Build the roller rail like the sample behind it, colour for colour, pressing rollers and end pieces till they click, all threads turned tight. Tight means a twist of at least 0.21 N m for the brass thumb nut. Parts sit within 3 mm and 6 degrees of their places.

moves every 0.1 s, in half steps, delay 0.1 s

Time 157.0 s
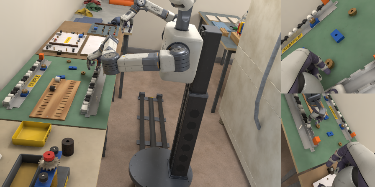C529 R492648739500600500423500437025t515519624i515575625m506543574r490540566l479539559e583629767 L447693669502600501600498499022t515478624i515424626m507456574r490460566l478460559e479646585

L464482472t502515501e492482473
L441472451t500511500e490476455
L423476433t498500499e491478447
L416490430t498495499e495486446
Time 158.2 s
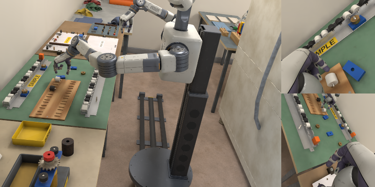C529 R491648739500600500423500437025t515519624i515575625m506543574r490540566l479539559e583629767 L402690633501600500600499500033t515486624i515421626m507456574r490460566l478460559e476640566

L485516490
L496506497
hold
hold
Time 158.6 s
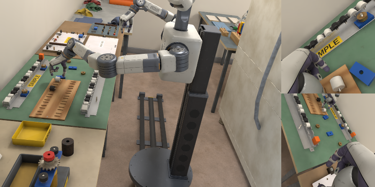C529 R491648739500600500423500437025t515519624i515575625m506543574r490540566l479539559e583629767 L400692632500600500600500499033t515486624i515421626m507456574r490460566l478460559e477641566

L500514500t500495500i500505500
L500526500
L500524500i500505500
L500512500t500496500i500506500
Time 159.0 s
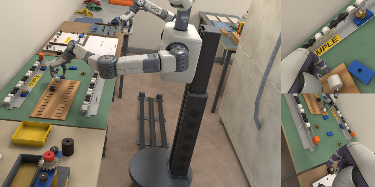C529 R491648739500600500423500437025t515519624i515575625m506543574r490540566l479539559e583629767 L400695632500600500600500499026t516482624i515425626m507456574r490460566l478460559e477642567

Li500506500
Lt500496500i500506500
Lt500496500i500506500
Lt499496500i500506500
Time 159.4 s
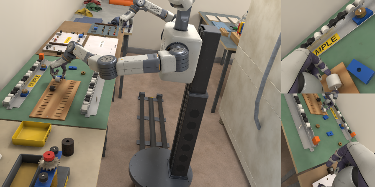C529 R491648739500600500423500437025t515519624i515575625m506543574r490540566l479539559e583629767 L400696632500600500600500499019t516478624i515432626m507456574r490460566l478460559e477643567

Lt499496500i500506500
Lt499496500i500507500
Lt500496500i500507500
Lt500499500i501507499
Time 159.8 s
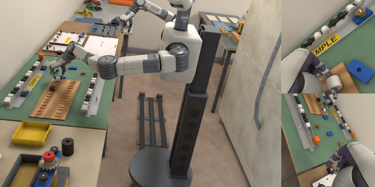C529 R491648739500600500423500437025t515519624i515575625m506543574r490540566l479539559e583629767 L400696632500600500600500499012t515475624i515438626m507456574r490460566l478460559e477643567

Lt501496499
Lt501490498i502510497m500500498r500500498l501500498
L500500500t501484496i502513495m500500497r500500497
Lt501484496i502514495l501500497
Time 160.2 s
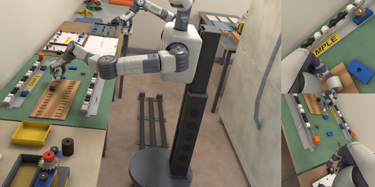C529 R491648739500600500423500437025t515519624i515575625m506543574r490540566l479539559e583629767 L400696632500600500600500500011t515475624i516440626m507456573r490460564l479460558e477643567

Lt501483496i502516494m500500497r500500497
L502486502m500500497r500500497l500500498
L504466503t502484496m500500497l500500498
L523456521m500500497r500500497l500499498
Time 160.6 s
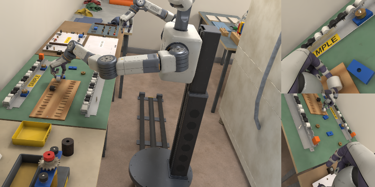C529 R491648739500600500423500437025t515519624i515575625m506543574r490540566l479539559e583629767 L400693632500600500600500500011t515474624i515440626m507456569r491460561l479460555e477642566

L550464546
L571480565m500500497r500499497l500499498e498490514
L580492570
L582498574m500500497l500499498
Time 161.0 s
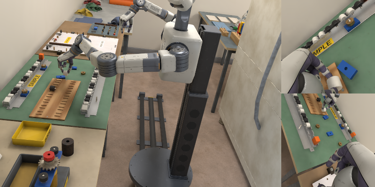C529 R491648739500600500423500437025t515519624i515575625m506543574r490540566l479539559e583629767 L413688643500600500600500500011t515474624i515440626m507456566r491459558l479459553e476639569

L582502572m500500497r499499499l500499498
L580502572
L580500570e502502546
L580500572m500499499r500499499e503498552
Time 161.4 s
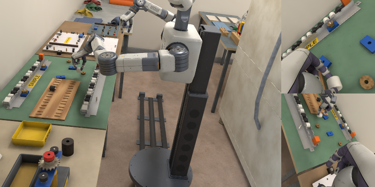C529 R491648739500600500423500437025t515519624i515575625m506543574r490540566l479539559e583629767 L430688658500600500600500500011t515474624i515440626m507456563r490459557l478458551e477641577

L580498572
L580500572
L578500571
L564508556
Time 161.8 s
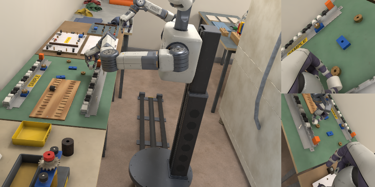C529 R491648739500600500423500437025t515519624i515575625m506543574r490540566l479539559e583629767 L446688673500600500600500500011t515474624i515440626m507455563r490458556l478458551e479642589

L541516537
L520518518
hold
hold
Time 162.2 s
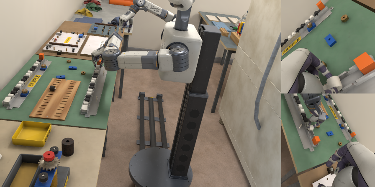C529 R491648739500600500423500437025t515519624i515575625m506543574r490540566l479539559e583629767 L452691678500600500600500500011t515474624i515440626m507455563r490458556l478458551e480644594

L500500500
hold
L498504500500496498500
L496510501500490498500
L496516501500490498500
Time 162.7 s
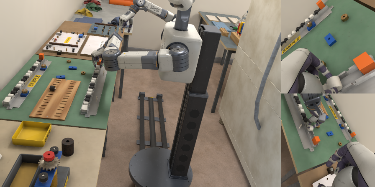C529 R491648739500600500423500437025t515519624i515575625m506543574r490540566l479539559e583629767 L452691678501600500600499503011t515474624i515440626m507455563r490458556l478458551e481644595

L498522500e502504504
L498528500
L498534498500500498500
L498536498
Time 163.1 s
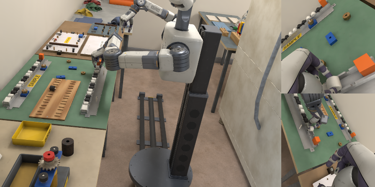C529 R492647739500600500423500437025t515519624i515575625m506543574r490540566l479539559e583628767 L452692678501600501600499505011t513473624i515439626m507455563r490458556l478458551e481644596

L498536498
hold
L498536498
hold
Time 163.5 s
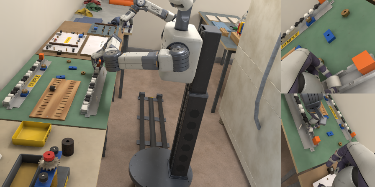C529 R491648739500600500423500437025t515519624i515575625m506543574r490540566l479539559e583629767 L451696678503600500600497505011t514473624i515440626m507455563r490458556l478458551e481646595

L504496498
L502484500
L500476500
L500474500t501485496i503517494r500499499
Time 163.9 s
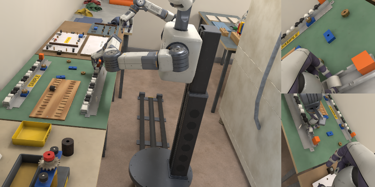C529 R491648739500600500423500437025t515519624i515575625m506543574r490540566l479539559e583629767 L451693678502600500600498505011t515473624i515439626m507455563r490458556l478458551e481645595

L500480500
L500482500
L500488500
hold
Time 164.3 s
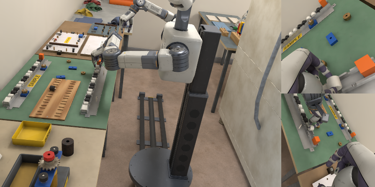C529 R491648739500600500423500437025t515519624i515575625m506543574r490540566l479539559e583629767 L452690678502600500600498505010t514473624i516439626m507455563r490457556l478458551e480643595

hold
hold
L500492500501498504500
L502488500499498508500
L502498502499500508500
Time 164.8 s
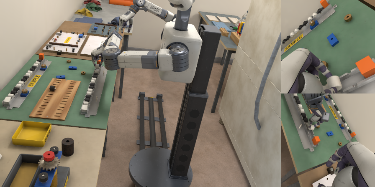C529 R491648739500600500423500437025t515519624i515575625m506543574r490540566l479539559e583629767 L451688678499600500600501506010t514473624i516439626m507455563r490457556l478458551e480643595

L504514501499500506500
L502516502501500504500
hold
hold
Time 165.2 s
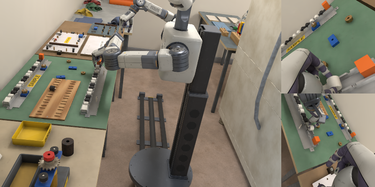C529 R491648739500600500423500437025t515519624i515575625m506543574r490540566l479539559e583629767 L452690678496600500600504506010t514473624i516439626m507455563r490457556l478458551e481644596

L500500498
L500502498t500485496
L500508498
L498514498
L498520498
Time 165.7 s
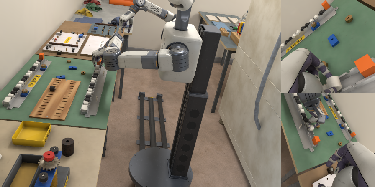C529 R491648739500600500423500437025t515519624i515575625m506543574r490540566l479539559e583629767 L452691678496600500600504505010t513473624i516439626m507455563r490457556l478458551e481645595

L500524500
L500522500e500502502
L500516500
hold
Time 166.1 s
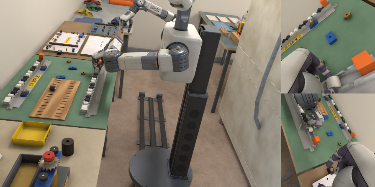C529 R491648739500600500423500437025t515519624i515575625m506543574r490540566l479539559e583629767 L452696678496600500600504505010t513473624i516439626m507455563r490457556l478458551e481646595

hold
hold
Lt500493499i501509498
L500498500t499500500i500500501
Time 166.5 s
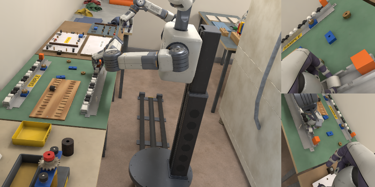C529 R491648739500600500423500437025t515519624i515575625m506543574r490540566l479539559e583629767 L452696678496600500600504506010t513473624i516439626m507455563r490457556l478458551e481646595

L498486498500502500500t500502500i500498500
L494474499t500504500i500496499
L486474500500504498500t501508500i500489499m500500502r500501502l500501501
L480482501499506496500t501508500i499490499m500502506r500502506l500500503
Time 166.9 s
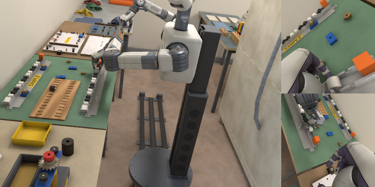C529 R491648739500600500423500437025t515519624i515575625m506543574r490540566l479539559e583629767 L451693678496600500600504505015t513476624i516436626m507455563r490457556l478458551e480644595

L476494499501508494500t501503500i499494499m499501506r500501504l500501504
L476504499501508496500t501498500m499500506r500503504l500501503
L486510500i500501500m499500506r500501505l501502505
L498514500
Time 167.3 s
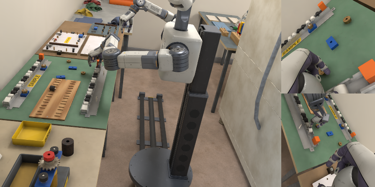C529 R491648739500600500423500437025t515519624i515575625m506543574r490540566l479539559e583629767 L446692678500600500600500499023t514480624i515428625m506456569r490460561l478459555e480644594

L502520502l501501503
L502526500m500500502r500500502l500500502
L500534498
L498542498r500500501l500500501
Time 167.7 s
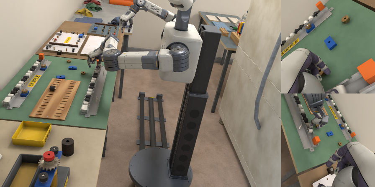C529 R492647739500600500423500437025t515519624i515575625m506543574r490540566l479539559e583629767 L447693678500600501600500499019t514477624i515428625m506457574r490460565l479461559e480645594

L496542499t501502501
Lt502502502
L496542497
Lt503503503
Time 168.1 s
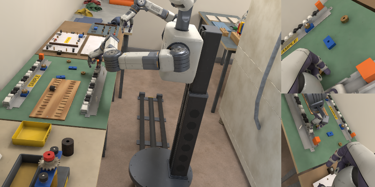C529 R492647739500600500423500437025t515519624i515575625m506543574r490540566l479539559e583629767 L447693678501600502600499499018t513476623i515428625m506457574r490460566l479461560e480645594

L496538497t503511502i500493500
L493516495t503514502
L490494487t503516502e494488487
L475480459t502516501e487482459
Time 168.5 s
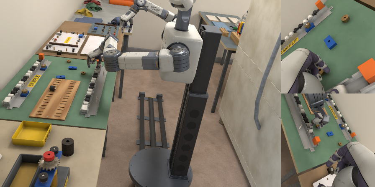C529 R491648739500600500423500437025t515519624i515575625m506543574r490540566l479539559e583629767 L446693677501600501600499499029t517483625i515422625m506456574r490460566l479461560e480644593

L458472427i500499500e483482430
L443478403t499498499e485488413
L438492397t498494499e490494409
L436500397e495494412
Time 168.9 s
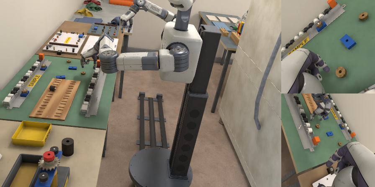C529 R491647739500600500423500437025t515519624i515575625m506543574r490540566l479539559e583629767 L435689660500600501600500499035t516489625i515421625m506456574r490460566l479461560e477642577

L439502401e499496417
L439500399e504494419
L439500399
L439500399500498500500t500499500
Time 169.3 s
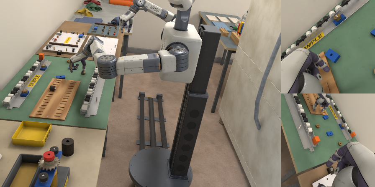C529 R491648739500600500423500437025t515519624i515575625m506543574r490540566l479539559e583629767 L422689639500600500600500499033t515486624i515421625m506456574r490460566l479461560e477641560

L439502399
L439500399
L439500401e513488446
L439500401
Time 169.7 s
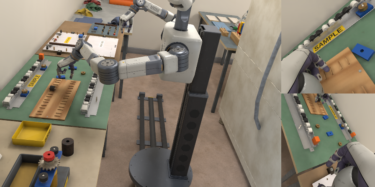C529 R491648739500600500423500437025t515519624i515575625m506543574r490540566l479539559e583629767 L409689619500600501600500500032t515486624i515421625m506456574r490460566l479461560e480640548

L441502405
L457512429
L472520455
L488516481
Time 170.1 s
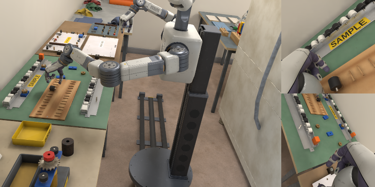C529 R491648739500600500423500437025t515519624i515575625m506543574r490540566l479539559e583629767 L400691604500600501600500500032t515486624i515421625m506456574r490460566l479461560e482640542

hold
L500500500
hold
L500504500t500495500i500505500
L500514500
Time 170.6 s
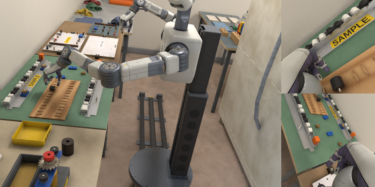C529 R491648739500600500423500437025t515519624i515575625m506543574r490540566l479539559e583629767 L399692603500600501600500500032t515486624i515421625m506456574r490460566l479461560e482641542

L502524500498500500500i500505500
L502522500t500496500i500505500
Li500505500
L500502500t500497500i500505500
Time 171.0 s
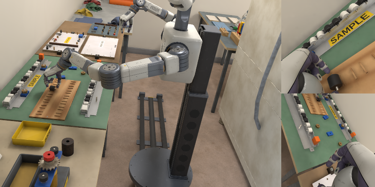C529 R491648739500600500423500437025t515519624i515575625m506543574r490540566l479539559e583629767 L400696603500600500600500500023t515480624i515427626m506456574r490460566l479461560e482642542

Lt500496500i500506500
Li500506500
Lt500496500i500506500
Lt500496500i500506500
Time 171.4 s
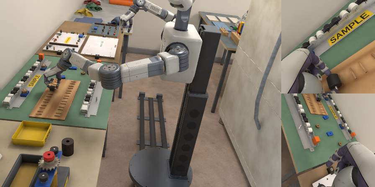C529 R491648739500600500423500437025t515519624i515575625m506543574r490540566l479539559e583629767 L400696603500600500600500500016t515476624i515433626m506456574r490460566l479461560e482642542

Lt499496500i500506500
Lt499496500i500506500
Lt500498500i500504499
Lt501493498i501508497m500500498r500499499l500500499
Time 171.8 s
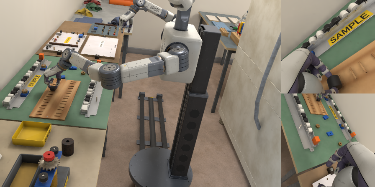C529 R491648739500600500423500437025t515519624i515575625m506543574r490540566l479539559e583629767 L400696603500600500600500500011t515474625i515438626m506456574r490460566l479461560e482642542

Lt502487496i502513495m500500497r500500497l501500497
Lt502485496i503514495
Lt501485496i502515495m500500497r500500497
Lm500500497r500500497l501500498
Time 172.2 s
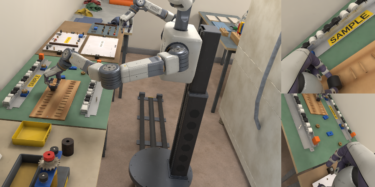C529 R491648739500600500423500437025t515519624i515575625m506543574r490540566l479539559e583629767 L400696603500600500600500500010t515473624i516439625m506456572r490460563l479461557e482642542

L500498502m500500497l500500498
L501478504t502485496m500500497r500500497l500500498
L506456511m500500497r500500497l500500498
L523452539e491474509
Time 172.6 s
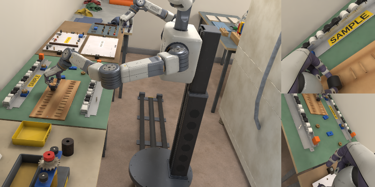C529 R491648739500600500423500437025t515519624i515575625m506543574r490540566l479539559e583629767 L400693603500600500600500500010t515473624i515439625m506456568r491460560l479461555e482641542

L546466573m500500497r500499497l500499498
L559482595
L559494599
L559500599m500499497r499499499l500499499
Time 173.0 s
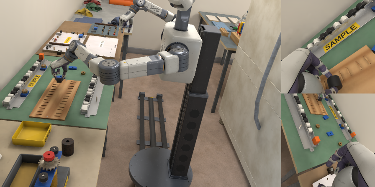C529 R491648739500600500423500437025t515519624i515575625m506543574r490540566l479539559e583629767 L409687618499600500600501500010t515473624i515439625m506456565r491459557l479460552e479639549

L561502599e485500558
L561500599e486498564
L561498601r500499499l500499499e489502570
L559500599e491502574
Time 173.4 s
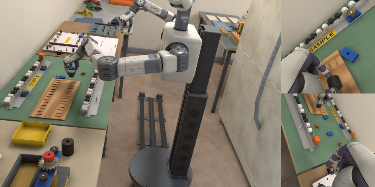C529 R491648739500600500423500437025t515519624i515575625m506543574r490540566l479539559e583629767 L422687638499600500600501500011t515473624i515439625m506455562r490459557l478459552e477640562

L561500599
L559500597
L561500599
L561500599e507500588
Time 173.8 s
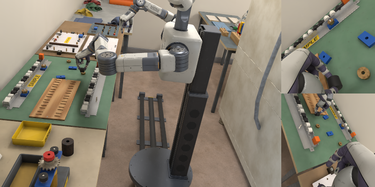C529 R491648739500600500423500437025t515519624i515575625m506543574r490540566l479539559e583629767 L434687658500600500600500500011t515473624i515439625m506455562r490458556l478458551e477640578

L561500599e512496591
L561500599500502500500e518500592
L559502595e524504590
L544512573e521504572
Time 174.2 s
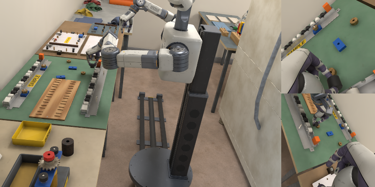C529 R491648739500600500423500437025t515519624i515575625m506543574r490540566l479539559e583629767 L447687678500600499600500499011t515473624i515439625m506455562r490458556l478458551e480640597

L526524543
L510520517
L502508504
hold
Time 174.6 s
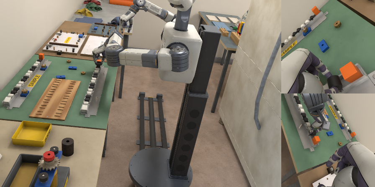C529 R491648739500600500423500437025t515519624i515575625m506543574r490540566l479539559e583629767 L452690687500600499600500499011t515473624i515439625m506455562r490458556l478458551e483642603

hold
L498508500
L496514501
L498520500
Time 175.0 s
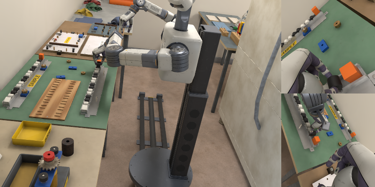C529 R491648739500600500423500437025t515519624i515575625m506543574r490540566l479539559e583629767 L452691687500600500600500499011t515473624i515439625m506455562r490458556l478458551e483643603

L500522500
L500520500
L500516500
hold
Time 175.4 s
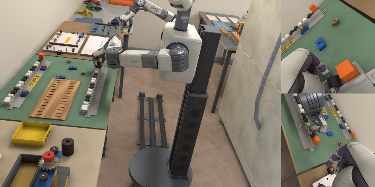C529 R491648739500600500423500437025t515519624i515575625m506543574r490540566l479539559e583629767 L452695687500600500600500499011t515473624i515439626m506455562r490458556l478458551e483645603

L500504500
hold
hold
L500500500t501493499i501507498
L500498500t499500500i500501500
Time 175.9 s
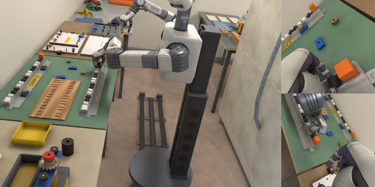C529 R491648739500600500423500437025t515519624i515575625m506543574r490540566l479539559e583629767 L452696687500600500600500499011t516473624i515439626m506455562r490458556l478458551e483645603

L498486500t500502500i500498500
L494474501t500504500i500496500
L486474500t500506500i499490500m500500502r500501502l500501501
L480484499t500506500i500491500m500503504r500502506l500500503
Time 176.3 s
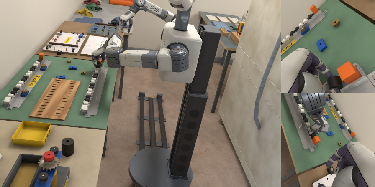C529 R491648739500600500423500437025t515519624i515575625m506543574r490540566l479539559e583629767 L450692687500600500600500499017t515477624i515434626m506455563r490458556l478458551e483643603

L478496501t500501500i500494500m500500506r500501505l500501503
L480502501m500500506l501502506
L488508502m500500506r500500502
L496514501m500500502r500500502l500500503
